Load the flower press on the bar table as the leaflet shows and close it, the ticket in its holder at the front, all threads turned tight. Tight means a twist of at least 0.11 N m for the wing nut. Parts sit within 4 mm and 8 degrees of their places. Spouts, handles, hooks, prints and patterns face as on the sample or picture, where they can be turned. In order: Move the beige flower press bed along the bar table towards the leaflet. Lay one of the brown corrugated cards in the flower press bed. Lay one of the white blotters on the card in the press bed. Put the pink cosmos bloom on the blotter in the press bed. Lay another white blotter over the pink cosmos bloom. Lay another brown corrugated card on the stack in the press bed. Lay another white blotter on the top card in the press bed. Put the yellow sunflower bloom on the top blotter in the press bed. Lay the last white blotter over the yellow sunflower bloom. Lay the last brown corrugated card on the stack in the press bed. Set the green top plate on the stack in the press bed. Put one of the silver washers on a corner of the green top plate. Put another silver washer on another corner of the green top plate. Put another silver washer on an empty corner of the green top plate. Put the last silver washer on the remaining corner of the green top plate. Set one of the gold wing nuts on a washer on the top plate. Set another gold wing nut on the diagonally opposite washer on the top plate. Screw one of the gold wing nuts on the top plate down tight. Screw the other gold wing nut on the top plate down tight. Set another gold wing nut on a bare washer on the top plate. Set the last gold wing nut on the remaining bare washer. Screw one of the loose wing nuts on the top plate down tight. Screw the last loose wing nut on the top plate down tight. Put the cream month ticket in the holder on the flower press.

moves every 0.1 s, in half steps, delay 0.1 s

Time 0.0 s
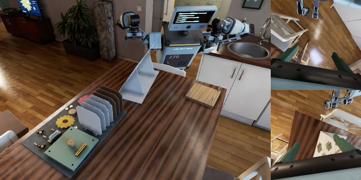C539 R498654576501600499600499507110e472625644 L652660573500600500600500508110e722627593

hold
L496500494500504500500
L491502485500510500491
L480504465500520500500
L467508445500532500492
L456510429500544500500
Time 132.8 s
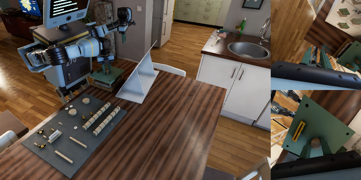C539 R450672517501600500595499530031e397609460 L478644586500600499484499401029e479625654

R500508500
R500506500
R500506500
R500508500
R500508500
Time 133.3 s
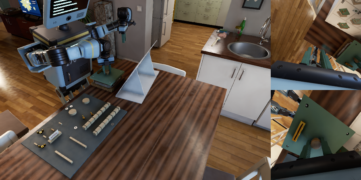C539 R450675517501600500595499530031e398611459 L478644586500600499484499401029e479625654

R500508500
R498508499
R498508499
R500506500
R500506500500500500515
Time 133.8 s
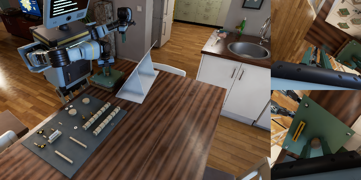C539 R450678517501600500595499530031e398612459 L478644586500600499484499401029e479625654

hold
hold
hold
hold
hold
R500488500
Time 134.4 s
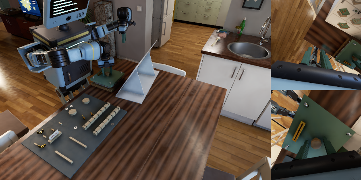C539 R450679517501600500595499530046e398612459 L478644586500600499484499401029e479625654

R497474497
R486458483500502500500
R474450465500506500495
R459460443500512500500e445474455
R444482428500518500496e431482442
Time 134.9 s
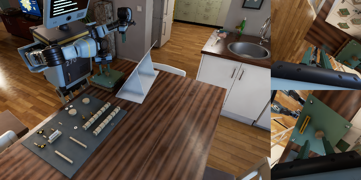C539 R446669511501600500596499527041e394608456 L478644586500600499484499401029e479625654

R439500419500522500500e425496437
R440512418499522502497e424506439
R441518418499518502500e420514442
R441524420500516500497e417520445
R438526421500514500500e413524450
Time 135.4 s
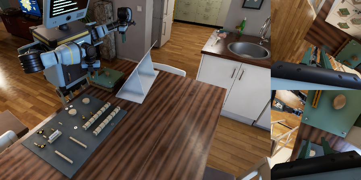C539 R429671489501600500600499508031e373608439 L478644586500600499484499401029e479625654

R439530419499512502500e414526457
R442528421499512502500e411524464
R442530423500512500497e410530470
R442530423500510500500e408532476
R442534423499510502497e409532483
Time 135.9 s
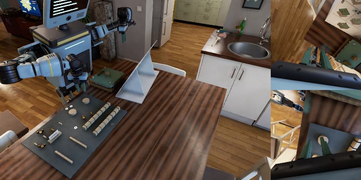C539 R412679467501600500600499497028e348615428 L478644586500600499484499401029e479625654

R445530426499510502500
R451526436500510500500
R466522453500510500500
R479512472
R490506487497502501500
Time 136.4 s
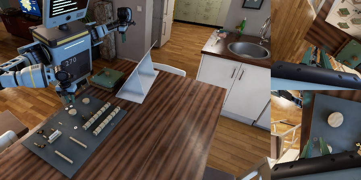C539 R400686450501600500599499487025e327624426 L478644586500600499484499401029e479625654

R497502497
hold
hold
R502508501
R502520501
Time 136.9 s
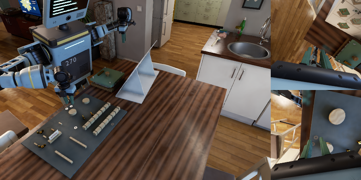C539 R399687449500600499599499487025e325625426 L478644586500600499484499401029e479625654

R502526501
R500526500
R500520500
R500512500
R500506500
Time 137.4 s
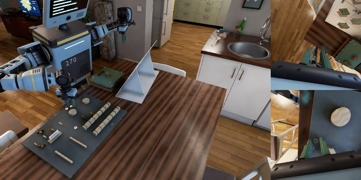C539 R399693449500600499599500487025e326627425 L478644586500600499484499401029e479625654

R500504500
R500504500
R500504500500500500497
hold
R500504500500500500497
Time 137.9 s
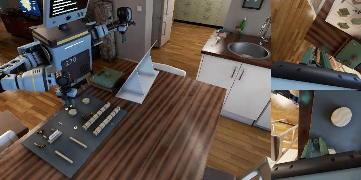C539 R399694449500600499599500487023e326627425 L478644586501600499484499401029e479625654

hold
R500504500500500500497
hold
R500504500500500500497
hold
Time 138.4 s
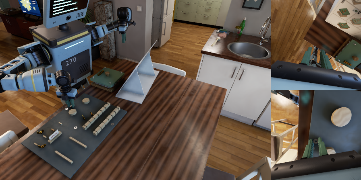C539 R399694450500600499599500487015e326627425 L478644586500600499484499401029e479625654

R500504500500500500497
hold
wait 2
R500490500
R502472501
R511448509e506472502
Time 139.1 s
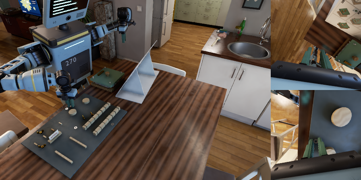C539 R399693450500600499599500487015e326627425 L478644586500600499484499401029e479625654

R519434521
R538440538
R557454555
R568466564
R570472569e596462519
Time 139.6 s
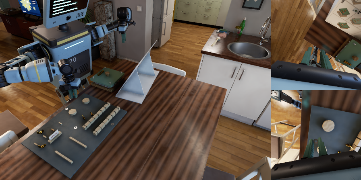C539 R407678458500600499599500487015e336618426 L478644586501600499484499401029e479625654

R571478572e596464526
R571480572e595472532
R571482572e593478537
R572486570e590482543
R574490571e588486549
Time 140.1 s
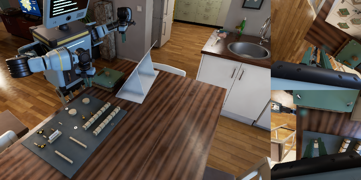C539 R427672477500600499599500487015e363610434 L478644586501600499484499401029e479625654

R573492573e584490553
R573494573e581492559
R573496573
R573498573
R571498572
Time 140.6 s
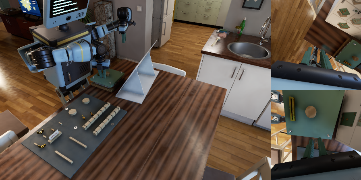C539 R448670497500600500599500487015e387607450 L478644586500600499484499401029e479625654

R572500570
R572502570
R569502567
R561502561
R545502543
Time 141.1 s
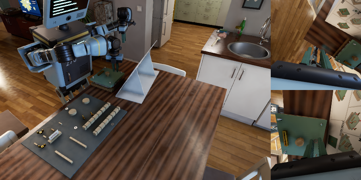C539 R467670517500600500599500487015e405611471 L478644586501600499484499401029e479625654

R527502524
R511502509
hold
hold
hold
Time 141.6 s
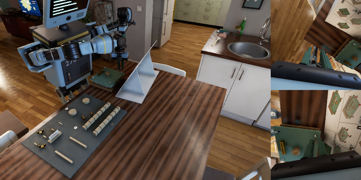C539 R474670524500600500599500487015e410613480 L478644586501600499484499401029e479625654

R501510503
R499520506
R499526506
R501524503
R500518500
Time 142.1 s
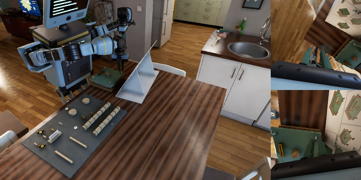C539 R474674525500600500599500487015e411615480 L478644586500600499484499401029e479625654

R500514500
R500512500
R500514500
R500514500
R500514500500500500510e500500500
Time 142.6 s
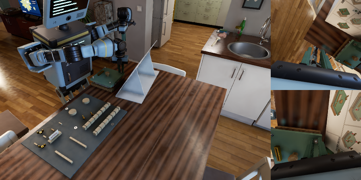C539 R474678525500600500599500487015e411617480 L478644586501600499484499401029e479625654

R500508500
R500502500
hold
R500500500
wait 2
R500488500
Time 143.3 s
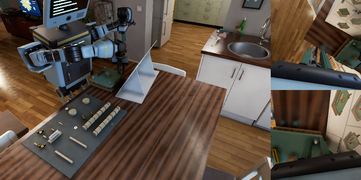C539 R474680525500600500599499487025e411617480 L478644586501600499484499401029e479625654

R500470500
R494450493
R485438485
R468446467
R451468451
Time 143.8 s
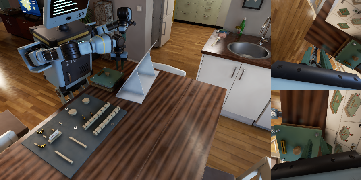C539 R472668522501600500599499487025e409612478 L478644586500600499484499401029e479625654

R436488436
R429500428
R427506425e435488418
R427508427e430490424
R427510427e429498428
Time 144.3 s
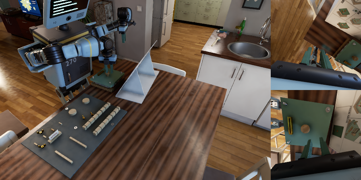C539 R454667504501600500599499487025e395607458 L478644586500600499484499401029e479626654

R427512427e425506431
R427518427e424514435
R429518426e419512441
R429522428e416514447
R429522428e412518451
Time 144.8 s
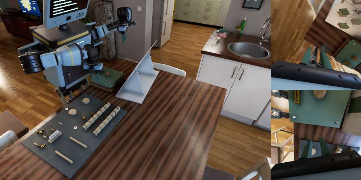C539 R434671484501600500599499487025e373608439 L478644586500600499484499401029e479625654

R429522428e410522457
R429526428e407528463
R429528428e405532468
R430528429e404530476
R430530431e403534482
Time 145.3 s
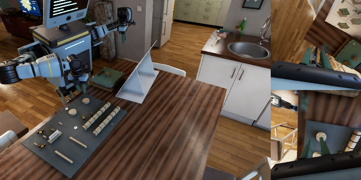C539 R414678464501600500599499487025e348615428 L478644586500600499484499401029e479625654

R430530431500500500500e404534491
R434528435
R443524441
R457520458
R474512474
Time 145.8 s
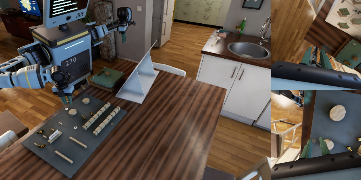C539 R396685446501600500599499487025e322625426 L478644586500600499484499401029e479625654

R489506489
hold
hold
hold
R500510500
R500520500
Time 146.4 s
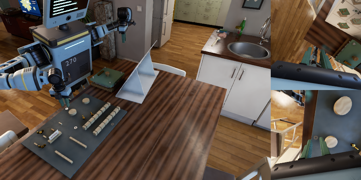C539 R394687444500600500599499487025e318627427 L478644586500600499484499401029e479625654

R499526502
R501526503
R500520500
R500512500
R500508500
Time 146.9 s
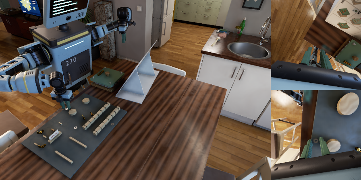C539 R394693444500600500599500487025e318629426 L478644586500600499484499401029e479625654

R500506500
hold
R500504500500500500497
hold
R501504498500500500497
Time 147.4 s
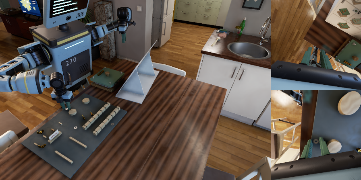C539 R393694444500600499599500487022e318629426 L478644586501600499484499401029e479625654

hold
R503504499500500500497
hold
R501504498500500500497
hold
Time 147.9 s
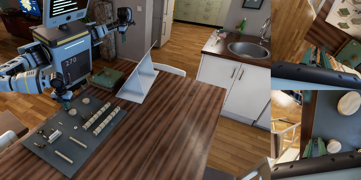C539 R394694444500600499599500487016e319629426 L478644586500600499484499401029e479625654

R498504499500500500497
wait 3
R500488500
R501472503
R508448512e504474502
R514434528
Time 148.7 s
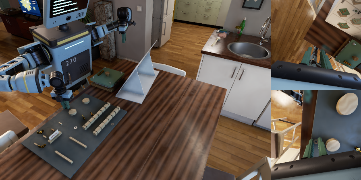C539 R394691444500600499599500487015e318628426 L478644586500600499484499401029e479625654

R526440552
R537454572
R543466583
R545474589e586456508
R546478591e591454515
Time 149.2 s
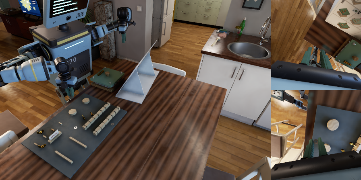C539 R402676460500600499599500487015e332619426 L478644586501600499484499401029e479625654

R545478593e594462520
R547482594e595464527
R548486592e595464536
R547490594e595470543
R547490594e594474551
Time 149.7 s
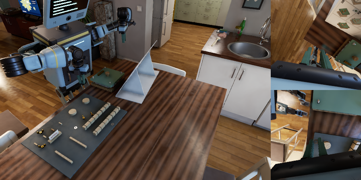C539 R415671485500600499599500487015e358607433 L478644586501600499484499401029e479625654

R547494594e591480556
R545498593e585484560
R547498594e581486565
R548498592e577490570
R545500593e573496575
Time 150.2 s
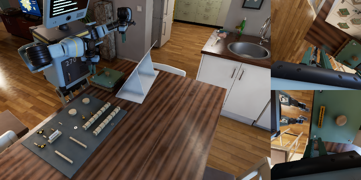C539 R428669512500600500599500487015e383602450 L478644586501600499484499401029e479625654

R545500593e565498578
R543504588e557502576
R539504577e548504571
R528502556
R518502534
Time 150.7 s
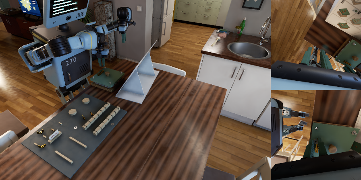C539 R439670536500600500599500487015e400601471 L478644586501600499484499401029e479625654

R509498515
hold
hold
hold
R500512504
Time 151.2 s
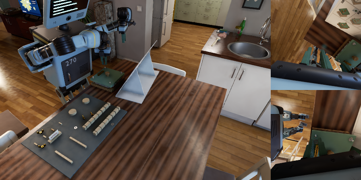C539 R442670541500600500599500487015e403602475 L478644586501600499484499401029e479625654

R499522508
R499526506
R501524503
R499518502
R500514500
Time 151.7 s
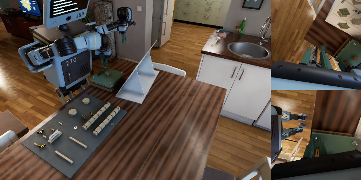C539 R442675542500600500599500487015e405604476 L478644586500600499484499401029e479625654

R500512500
R500514500
R500516500
R500514500500500500510
R500508500
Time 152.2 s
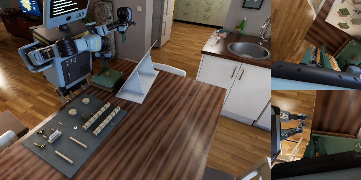C539 R442679542501600500599499487015e406606476 L478644586501600499484499401029e479625654

hold
hold
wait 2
R500488500
R501472498
R499450491
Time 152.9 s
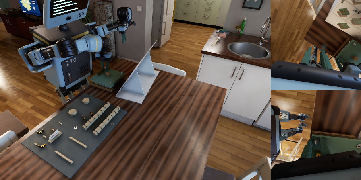C539 R442679542501600500599499487025e406606476 L478644586500600499484499401029e479625654

R495438481
R491446455
R488466432e460484446
R485486413e453494432
R483500402e447504425
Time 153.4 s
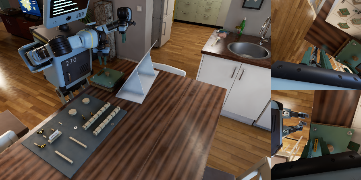C539 R440666533501600500599499487025e398601468 L478644586500600499484499401029e479625654

R481506396e443512424
R480504398e441514429
R480508398e439516435
R483508397e436516440
R483508397e437520445
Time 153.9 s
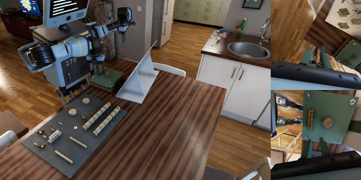C539 R435667505501600500599499487025e382604448 L478644586500600499484499401029e479625654

R482512399e437524449
R482512399e436522455
R482514399e436522462
R482518401e441526466
R482518399e443524471
